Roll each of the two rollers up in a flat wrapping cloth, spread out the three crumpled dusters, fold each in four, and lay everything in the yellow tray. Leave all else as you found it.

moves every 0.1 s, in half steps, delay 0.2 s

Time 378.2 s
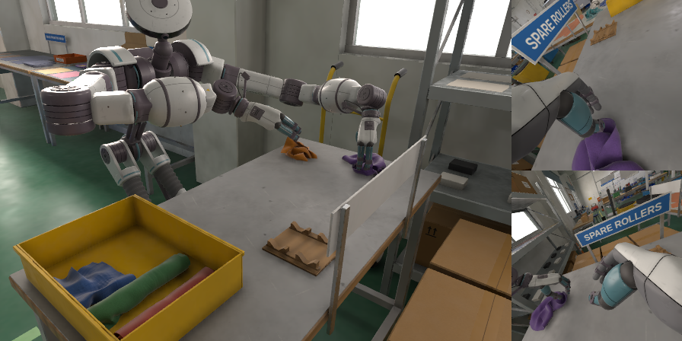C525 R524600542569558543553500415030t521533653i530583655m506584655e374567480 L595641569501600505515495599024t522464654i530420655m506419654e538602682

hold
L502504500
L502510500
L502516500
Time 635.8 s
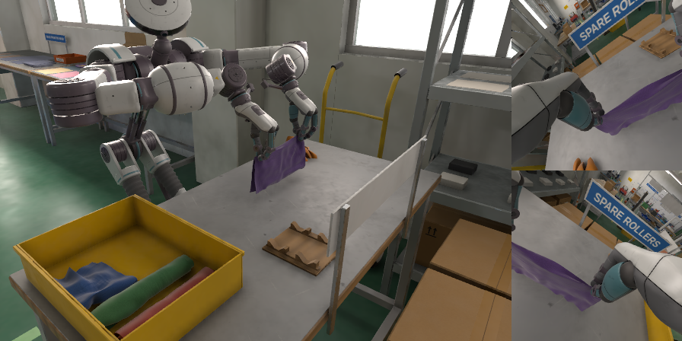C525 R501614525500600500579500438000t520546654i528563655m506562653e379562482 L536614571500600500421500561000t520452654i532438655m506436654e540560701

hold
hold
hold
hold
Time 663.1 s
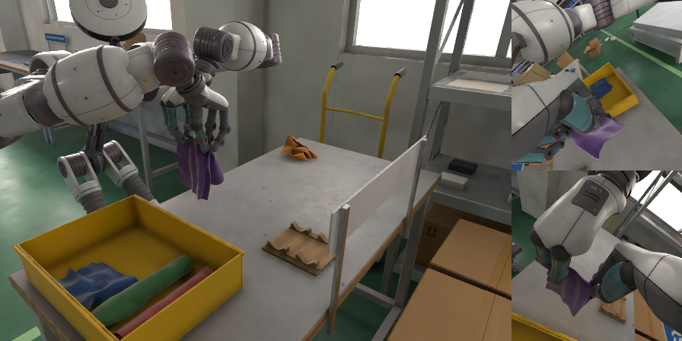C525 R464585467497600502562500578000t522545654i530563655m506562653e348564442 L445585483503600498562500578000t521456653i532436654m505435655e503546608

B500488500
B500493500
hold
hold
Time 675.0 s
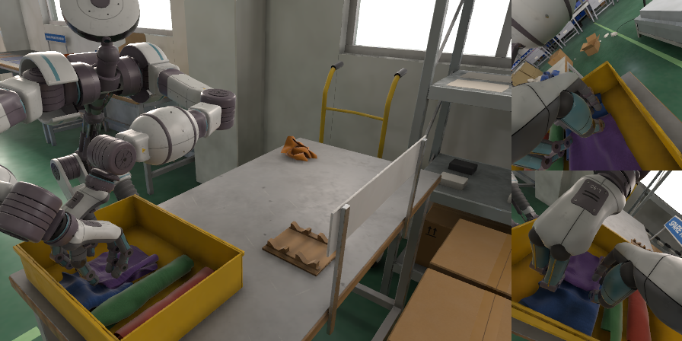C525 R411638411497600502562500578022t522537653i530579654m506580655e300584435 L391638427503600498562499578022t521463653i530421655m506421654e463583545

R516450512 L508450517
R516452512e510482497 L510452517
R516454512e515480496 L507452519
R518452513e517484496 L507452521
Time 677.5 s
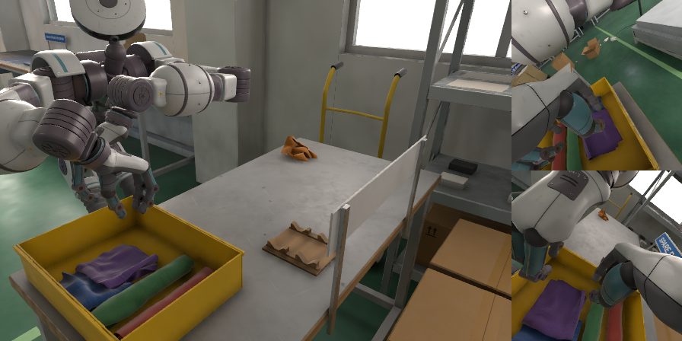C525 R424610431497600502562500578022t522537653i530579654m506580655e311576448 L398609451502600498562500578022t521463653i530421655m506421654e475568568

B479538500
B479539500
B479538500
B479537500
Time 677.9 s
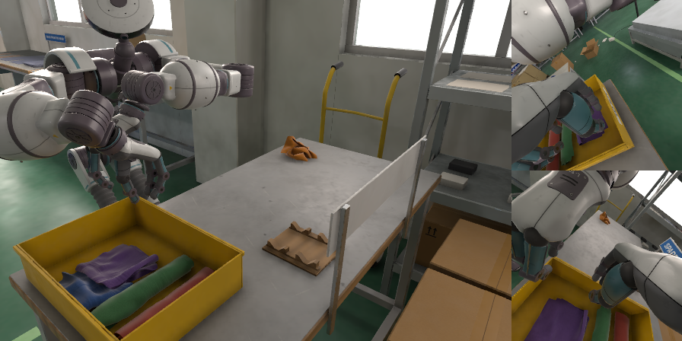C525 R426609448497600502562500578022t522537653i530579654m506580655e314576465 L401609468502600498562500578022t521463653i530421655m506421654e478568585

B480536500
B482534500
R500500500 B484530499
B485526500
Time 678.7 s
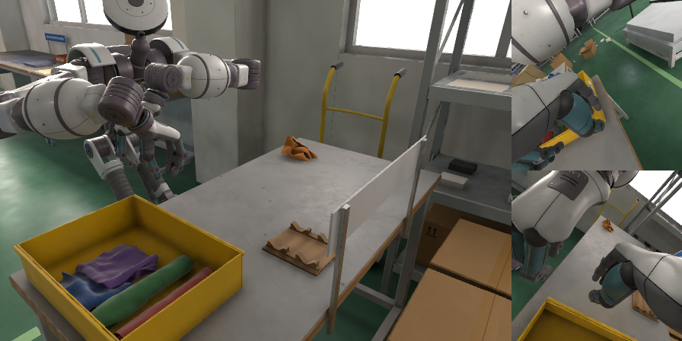C525 R432609481497600502562500578022t522537653i530579654m506580655e319576496 L407609502502600498562500578022t521463653i530421655m506421654e484568616

hold
hold
hold
hold
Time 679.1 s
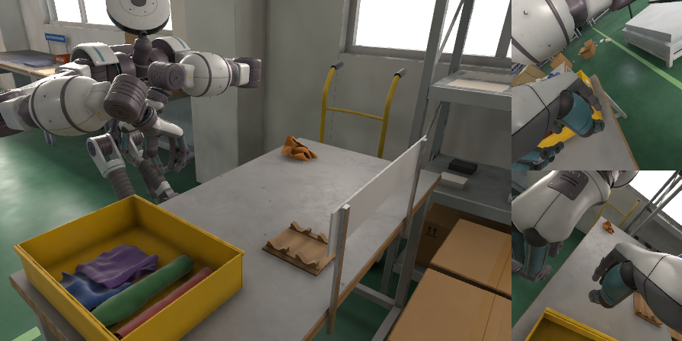C525 R433609486497600502562500578022t522537653i530579654m506580655e320576500 L407609506502600498562500578022t521463653i530421655m506421654e485568620

hold
R503498505t500499500i500501500 L503498505
R513496510500504498500t500496500i500504500m500504500 L514496512t500503500i500497500m500497500
R526494516500510498500t500493500i500508500m500507500 L531494524500498500500t500506500i500494500m500493500
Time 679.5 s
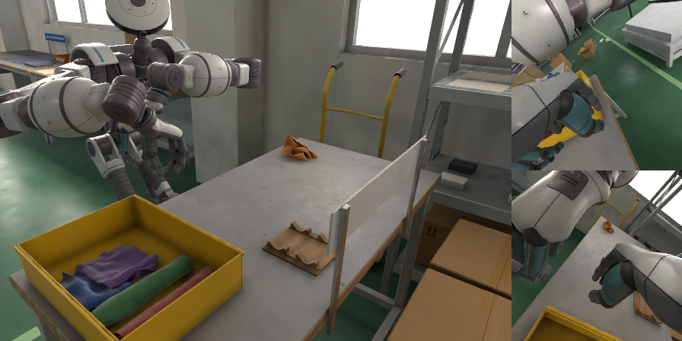C525 R433609485497600502562500578022t522537653i530579654m506580655e320576500 L407609505502600498562500578022t521463653i530421655m506421654e484568620

R541488528501516496500t500492500i500508500m500508499 L551490541t500506500
R553482540503518494500t500495500m500505500 L565486555502496502500e549496557
R562480547503522492500 L576482563502496502500e553494568
R566480549503524492500 L580482565502494502500e556496578
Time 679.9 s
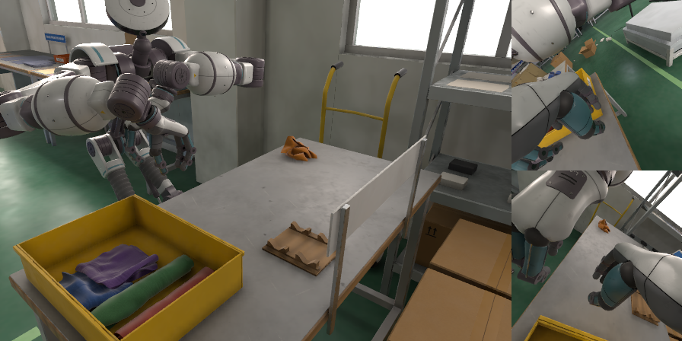C525 R437608488499600503567499574036t521530653i530586654m506586655e321576500 L413608510503600498562500579032t521468653i530416655m505415654e489568625

R566482551501524492500 L580482567e553496582
R561488555501524490500 L580484567502496502500
R556494562502526488500e498496500 L582482568504496501500
R551502568504526486500 L582482568504494501500
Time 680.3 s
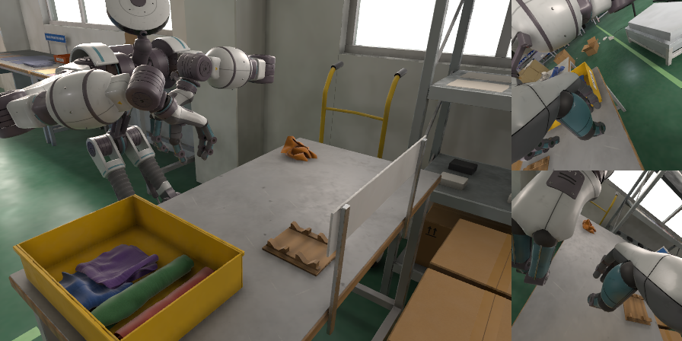C525 R449605497503600505577495564040t521528653i530588654m506588655e324575500 L426605522501600498559501581035t521470653i530415655m505414654e501567642

R547506571502526484500 L582482568502494500500e538498588
R543514572502524484500 L581486570502494502500e533500585
R538516574502524484500 L581492570502494502500e530504589
R538518574502524484500 L581496570502494500500e526504588
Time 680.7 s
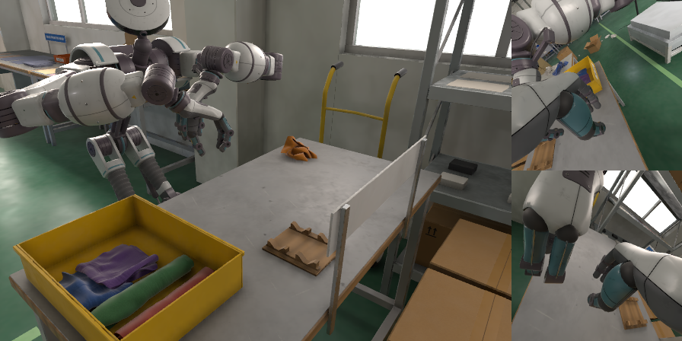C525 R462604513513599504588486546040t521528653i530588654m506588655e323575500 L445601539501600499556501583035t521470653i530415655m505414654e509568660

R538518576502526484500 L581502570502494500500e522508588
R538518576502524484500 L579502569502492500500e518506589
R538518576500524484500 L581506570502490500500e514506589
R540518576500524484500 L581504570502492500500e510506586
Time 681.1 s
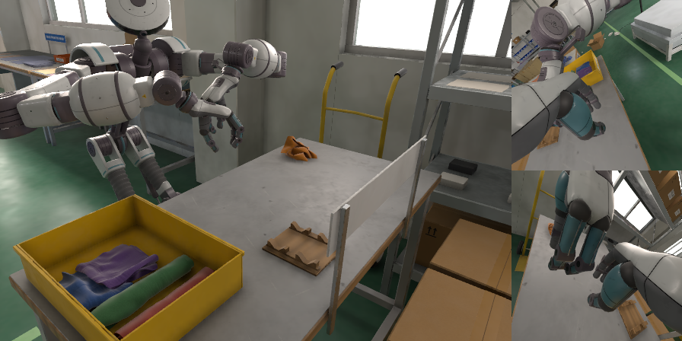C525 R471607528524597503593476530040t521528653i530588654m506588655e323576500 L462600554500600499552501585035t521470653i530415655m505414654e515569679

R540518578502524484500 L581506570502492500500e508508590
R540518578502524484500 L581504570500492500500
R540518576500524484500 L581504570500492500500
R540516576500524484500 L579506569502492498500
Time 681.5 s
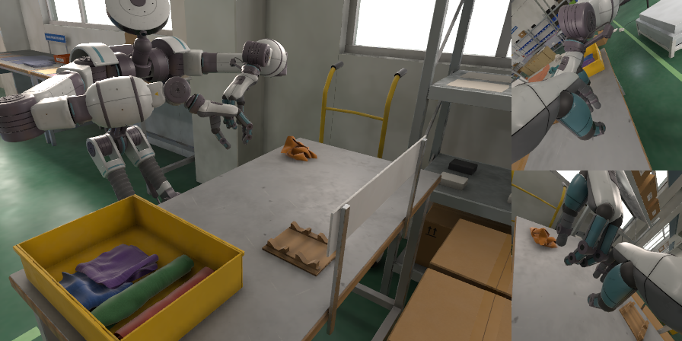C525 R478610542533594499593467515040t521528653i530588654m506588655e329579500 L476601567500600500547501588035t521470653i530415655m505414654e517571698

R540516576500524484500 L579506569502490498500e495500582
R540518576500526484500 L581506570502490500500e491498578
R540520578500526486500 L581504570502492500500e490502575
R542518576500524486500 L581502570500492500500e488502571
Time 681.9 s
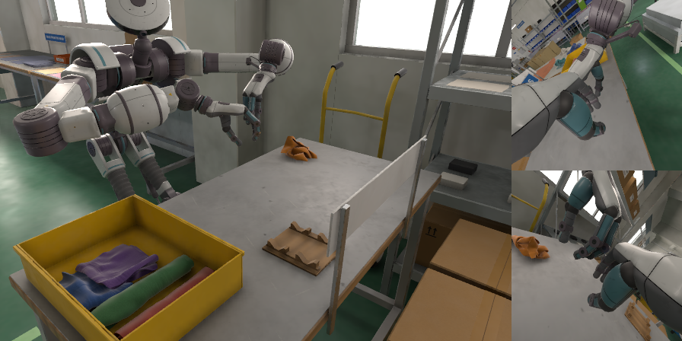C525 R487613560544590494590456497040t521528653i530589654m506588655e343591502 L495602584500600499541500591035t521470653i530415655m506414654e516573716

R540528576500522488500 L581508570500492500500e487504567
R540528574498520488500 L581506570500490500500e483502566
R538532574497518490500 L579506569500490500500
R536538574497514492500 L579512571502492500500
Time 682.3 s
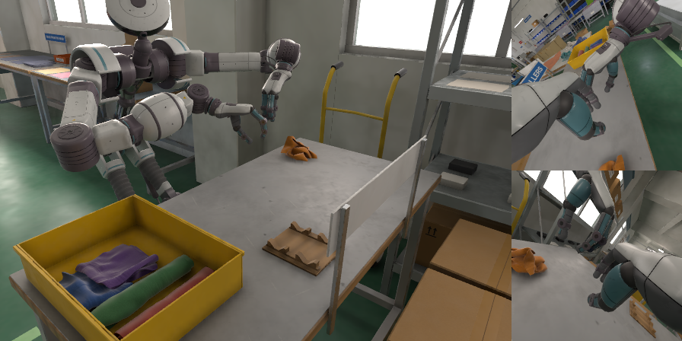C525 R496617576551585487583447481040t521528653i530589654m506588655e362605509 L512603599500600499535501594035t521470653i530415655m506414654e513573731

R535546571497512492500e579560555 L575524571502492500500
R535544569495512491500e577550557 L572534566500492498500e483506552
R535546569495512493500e572548560 L564552563500492498500e481508550
R535542569495510493500e568544566 L558562560500492498500e482510546
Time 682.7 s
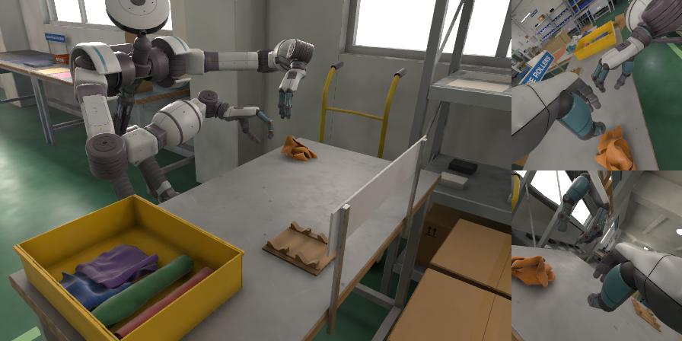C525 R503624591556581481576441473040t521528653i530589654m506588655e379617520 L528606614499600500529501596035t521470653i530415655m506414654e509575743

R533546569495510493500e563544567 L552574560502494500500e480516542
R533544567497512494500e561540569 L551572555500494500500
R530538561497510494500e552534566 L546566549500494500500
R525532552497508495500e541526556 L539556542500494500500
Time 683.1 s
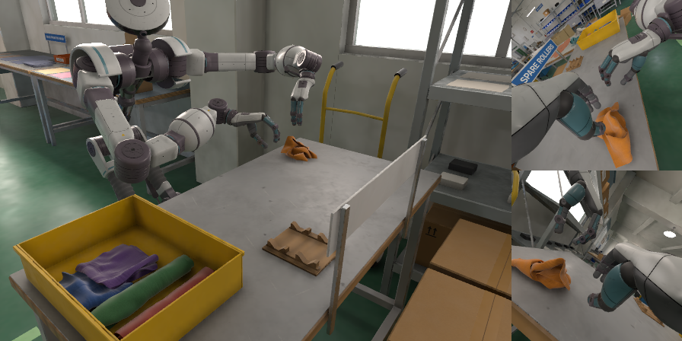C525 R510633605558577474571437469040t521528653i530589654m506588655e393626533 L540618628500600500524500597035t521470653i530415655m506414654e505577753

R517524539499506496500e529518540 L526540530
R513516526 L516528518500498498500
R507508511 L509512509
R502502502498500500500
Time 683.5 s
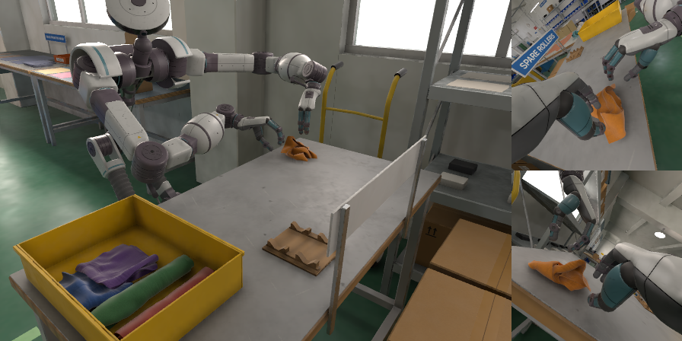C525 R515640616559575469566434465040t521528653i530589654m506588655e402632546 L548630637499600500521500598035t521470653i530415655m506414654e502579758

L500500500
R500500500500500500500
hold
R500500500
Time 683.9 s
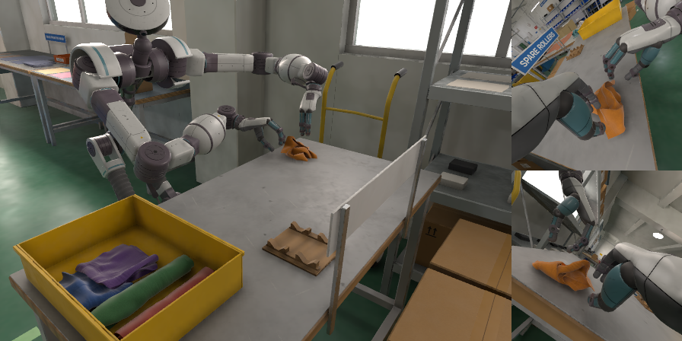C525 R516641618559574468566433465040t521528653i530589654m506588655e403633547 L549632638500600500520500598035t521470653i530415655m506414654e502580759

R502500498 L500502500
R505504497 L500508500
R507506495 L500516500
R511510493 L502522498
R514510490 L502526498
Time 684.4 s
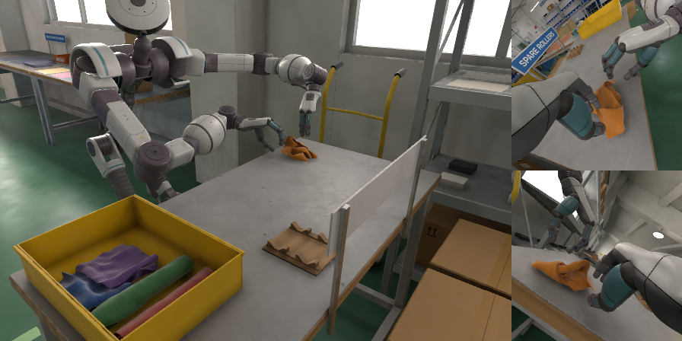C525 R517641617559574468566433465040t521528653i530589654m506588655e403633547 L549633638500600500520500598035t521470653i530415655m506414654e502580759

R516510490 L502528498
R517508490 L500530500
R517508490e504494499 L500530500
R516508490 L502528500
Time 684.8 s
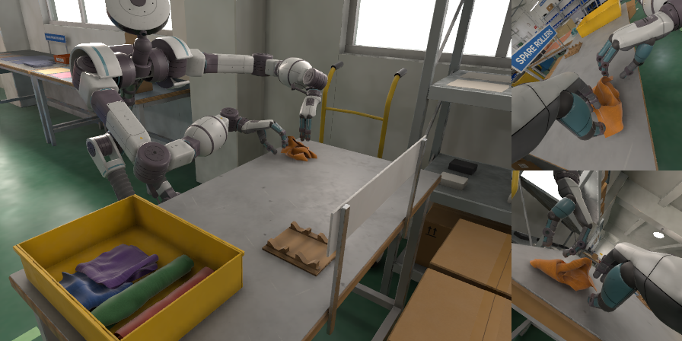C525 R520643615559574468566433465040t521528653i530589654m506588655e403634547 L550638638500600500520500598035t521470653i530415655m506414654e502582759

R516504490 L502524498
R513502492 L500520500
R509500495 L498514500
R504500499 L500508500
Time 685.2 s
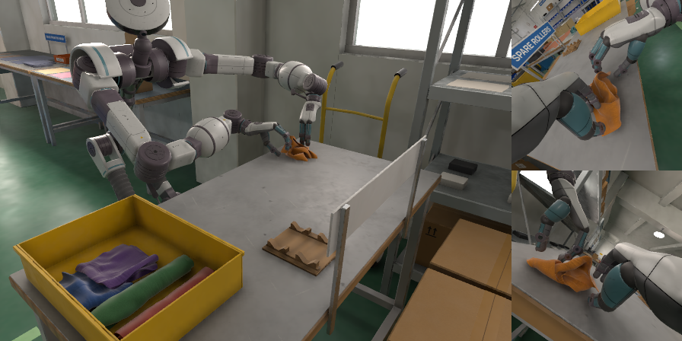C525 R523644613559574468566433465040t521528653i530589654m506588655e403633547 L550644638500600500520500598035t521470653i530415655m506414654e502584758

hold
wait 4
Rt500503500i500499500m500498500
Rt500506500i500496500m500494500
Rt500506500
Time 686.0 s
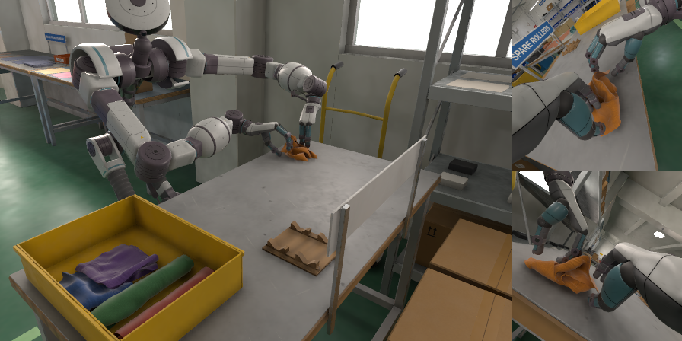C525 R524644613559574468566433465040t521528653i530588654m506588655e404633547 L550646638500600500520500598035t521470653i530415655m506414654e502584758

Rt500505500i500496500m500494500
Rt500504500i500496500m500494500
Rt500503500i500496500m500494500
Rt500504500i500496500m500494499
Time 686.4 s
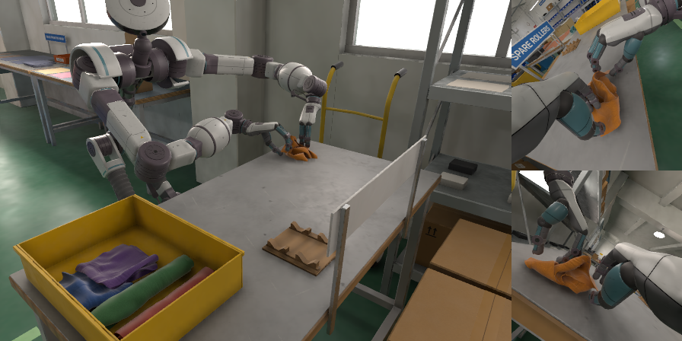C525 R524644613559574468566433465027t522535653i530584654m506581655e404633547 L550646638500600500520500598035t521470653i530415655m506414654e502584758

Rt500504500i500496500m500494500
Rt500504500i500496500m500495500
Rt500504500i500496500m500495500
Rt500504500i500496500m500494500
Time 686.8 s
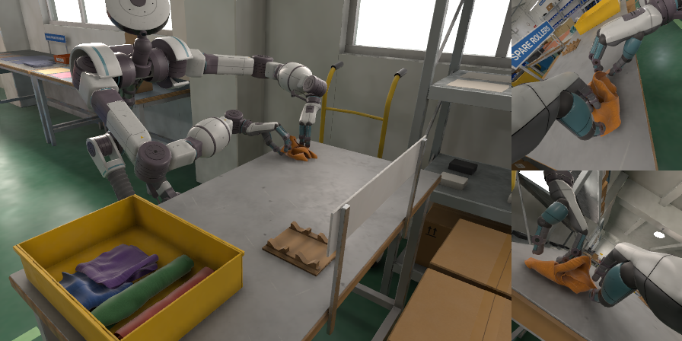C525 R524644613559574468566433465016t522540653i530579654m506573655e404633547 L550646638500600500520500598035t521470653i530415655m506414654e502584758

Rt499504500i500495500m500495500
Rt499505500i500495500m500495500
Rt500505500i500495500m500494500
Rt500505500i500495500m500494500
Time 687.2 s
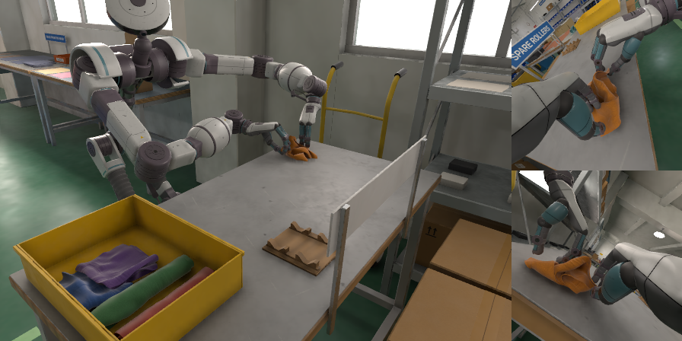C525 R524644613559574468566433465005t521544653i530573655m506567655e404633547 L550646638500600500520500598035t521470653i530415655m506414654e502584758

Rt500505500i500495500
Rt500506500i500494500
Rt500503499i500493499
Ri500492499
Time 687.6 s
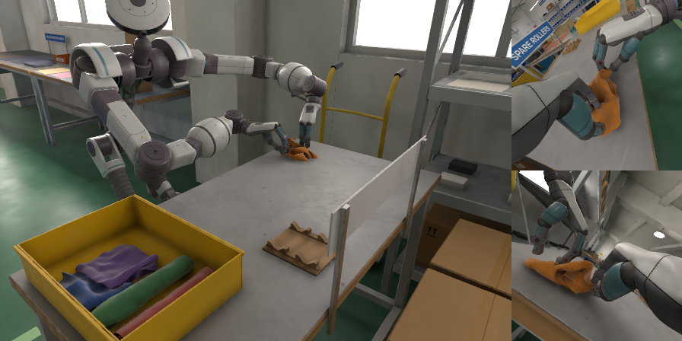C525 R524644613559574468566433465000t521547654i530569655m506563656e404633547 L550646638500600500520500598035t521470653i530415655m506414654e502584758

Rt501516495i500491496m500494497
Rt503527491i499486494m501491495
Rt504535486i499481491m501489494
hold
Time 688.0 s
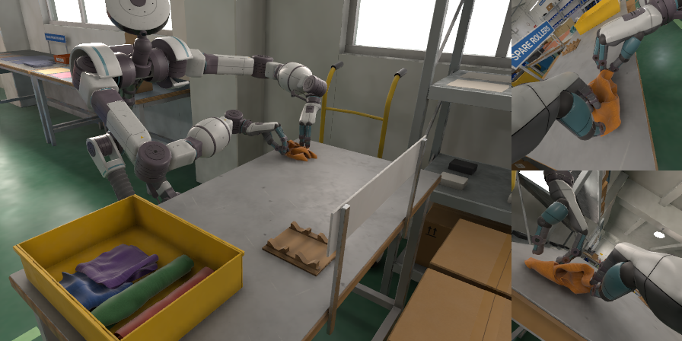C525 R524644613559574468566433465000t521547654i530566655m505562655e404633547 L550646638500600500520500598035t521470653i530415655m506414654e502584758

hold
hold
Ri493482492
hold
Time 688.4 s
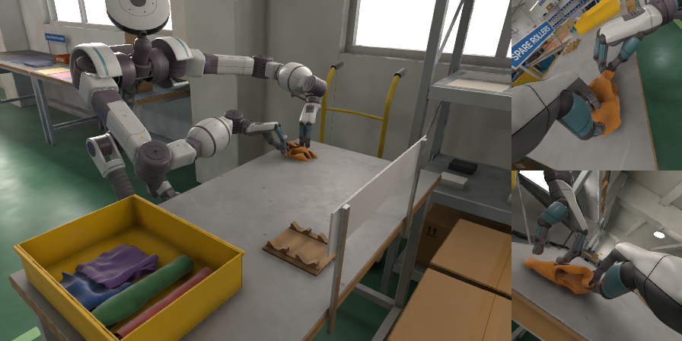C525 R524644613559574468566433465000t521554652i535565655m506557653e404633547 L550646638500600500520500598035t521470653i530415655m506414654e502584758

R502500500
Rt506526489i501479491
hold
hold
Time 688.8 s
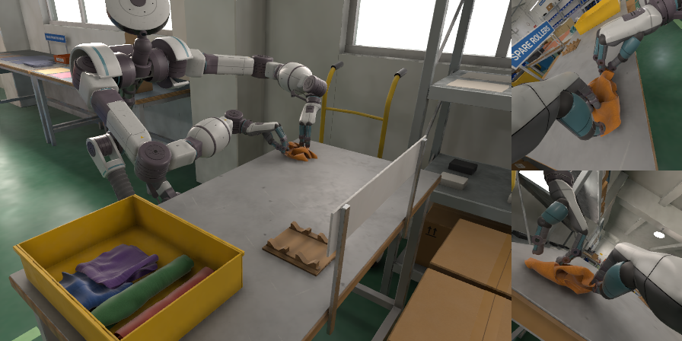C525 R524644613559574468566433465000t519554652i527568656m505558653e404633547 L550646638500600500520500598035t521470653i530415655m506414654e502584758

Ri493482492
hold
R502500500
Ri498480491
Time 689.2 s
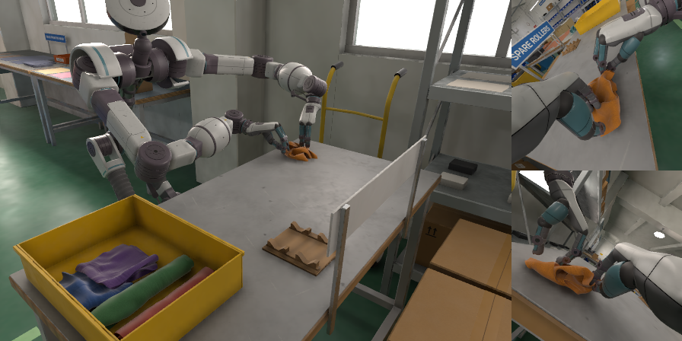C525 R524644613559574468566433465000t520557652i533565655m505559654e404633547 L550646638500600500520500598035t521470653i530415655m506414654e502584758

hold
hold
Ri494482492
hold
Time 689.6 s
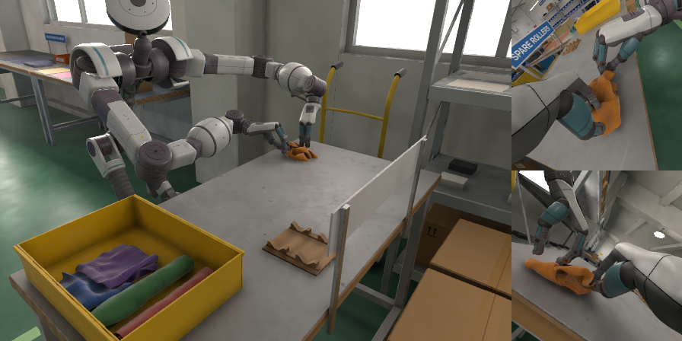C525 R525644613559574468566433465000t521557652i535565655m505558654e404633548 L550646638500600500520500598035t521470653i530415655m506414654e502584758

hold
Ri497480491
hold
L500502500
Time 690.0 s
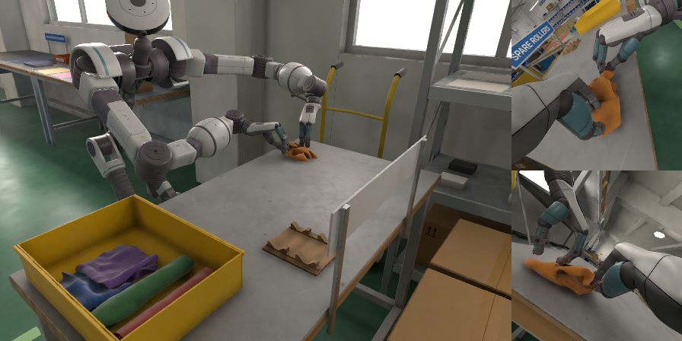C525 R525644613559574468566433465000t519558651i531566655m505559654e404633548 L550646638500600500520500598035t521470653i530415655m506414654e502584758

L500506500
L500512500
L500516500
L500516500
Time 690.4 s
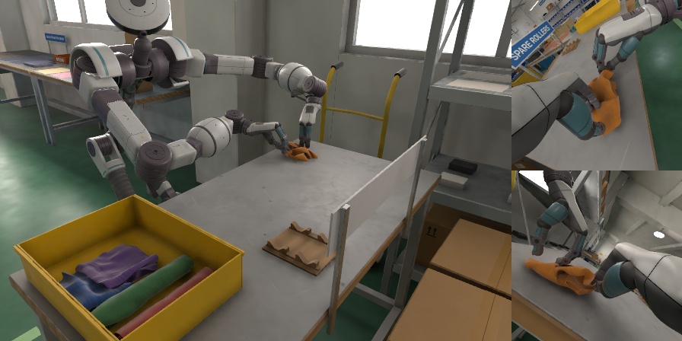C525 R525644613559574468566433465000t518558651i527567655m505559654e404633548 L550646638500600500520500598035t521470653i530415655m506414654e502584758

L498516500
L498514500
L500510500
L500508502i500499500
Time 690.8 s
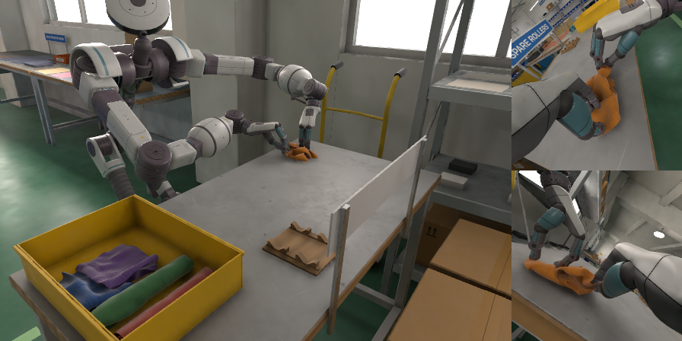C525 R525644613559574468566433465000t518558651i527567655m505559654e404633548 L550650637500600500520500598035t521470653i530415655m506414654e502585758

hold
hold
L500508500i500499500
hold
Lt500496500i500503500m500503500
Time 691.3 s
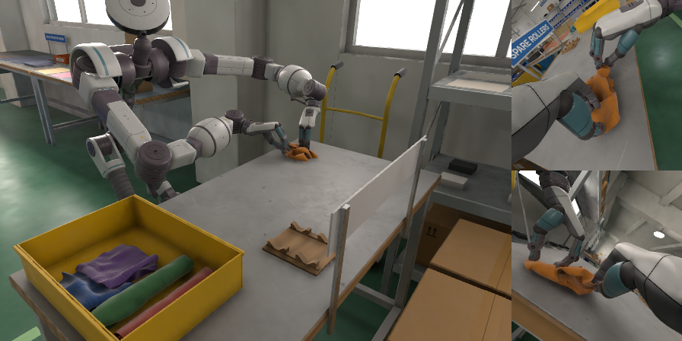C525 R525644613559574468566433465000t518558651i527567655m505559654e404633548 L550650637500600499520501598035t521470653i530415654m506414654e502586758

Lt500494500i500504500m500505500
Li500504500
Lt500495500i500504500m500505500
Lt500495500i500504500m500505500
Lt500495500i500504500m500505500
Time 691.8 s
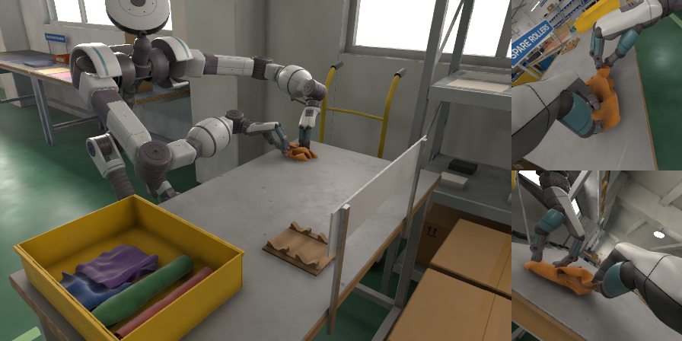C525 R525644613559574468566433465000t518558651i527567655m505559654e404633548 L550650637500600499520501598025t521464653i529419654m506419654e502586758

Lt500495500i500504500m500505500
Lt500495500i500504500m500505500
Lt500495500i500504500m500505500
Lt500495500i500504500m500505500
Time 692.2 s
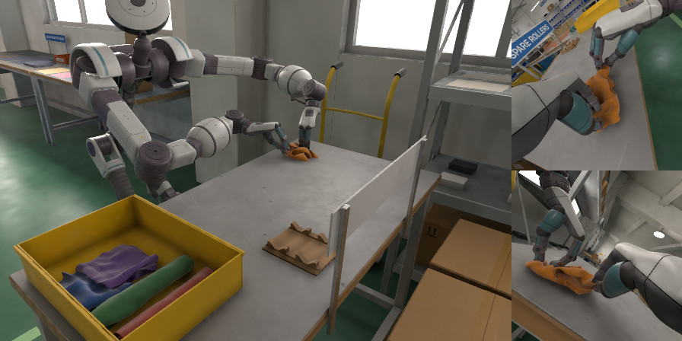C525 R525644613559574468566433465000t518558651i527567655m505559654e404633548 L550650637500600499520501598014t521458653i529423654m506425654e502586758

Lt500495500i500504500m500505500
Lt500495500i500504500m500505500
Lt500495500i500504500m500505500
Lt500494499i500504500m500505500
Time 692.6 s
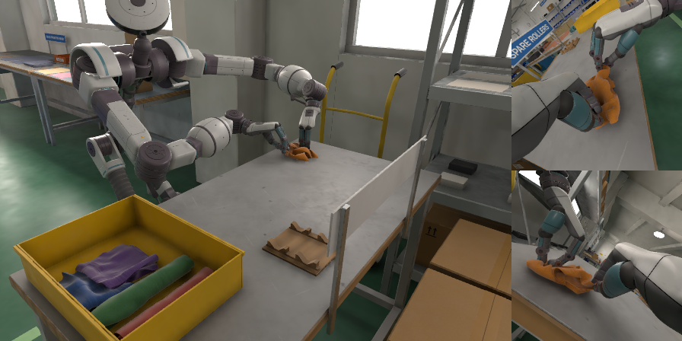C525 R525644613559574468566433465000t518558651i527567655m505559654e404633548 L550650637500600499520501598002t522453654i529428654m506431655e502586758

Lt500493499i500505500m500506500
Lt500493498i500503499m500502499
L502508502t501481494i500511496m501506497
Lt503470488i500518493m501509495
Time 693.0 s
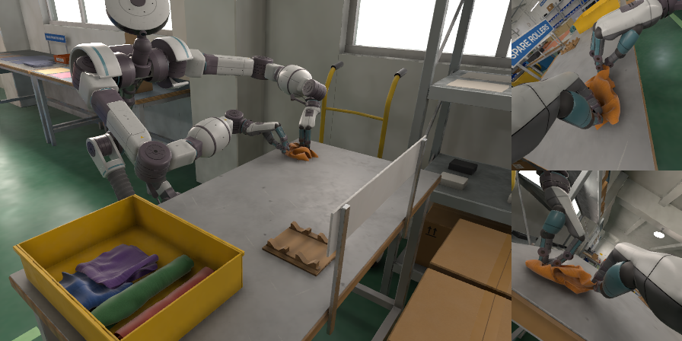C525 R524644613559574468565433465000t518558651i527567655m505559654e404633548 L550650637500600499520501598000t522450654i529431655m505436656e502586758

Lt503467486i499520491m501511494
hold
hold
hold
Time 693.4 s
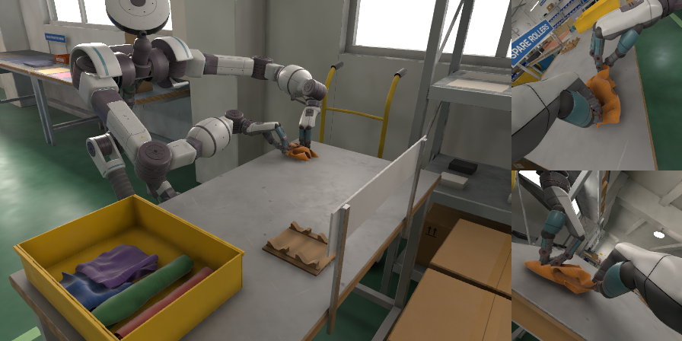C525 R525644613559574468566433465000t518558651i527567655m505559654e404633548 L550650637500600499520501598000t522448654i530430655m505438654e502586758

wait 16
R500494500 L500500500
R500486500 L500490500
R498476498e505486493 L502478500500498500500
R497470495502500502500e505482491 L504466503500496500500e499482504
R495464491503500505500e504480488 L506458503500492500500
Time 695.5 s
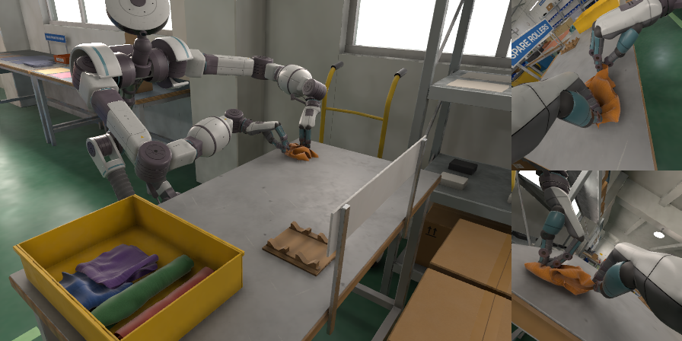C525 R524643613559574468566433465000t518558651i527567655m505559654e404632548 L550649638500600500520500598000t521447654i528430655m505438654e502585758

R493464489503500506500e504480488 L507456505500488500500
R492464487505500509500e502480486 L509458507500482500500
R492464485505500511500e502480486 L513458508500478500500
R492464483505500511500e502478486 L513458508500478500500
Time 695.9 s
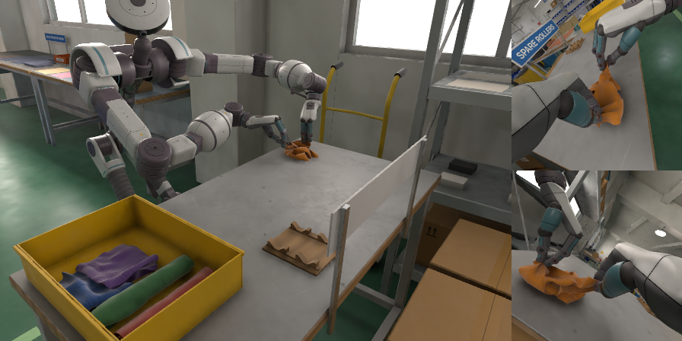C525 R523636612557576469567436464000t518558651i527567655m505559654e405629545 L551641638500600500515500599000t521447654i528430655m505438654e501582760

R492466483505500511500e502478486 L513458508500478500500
R492468485505500511500e502480488 L511462508500480500500
R494474487505500509500e501484490 L509470507500482500500
R495482491503500506500 L507478505500486500500
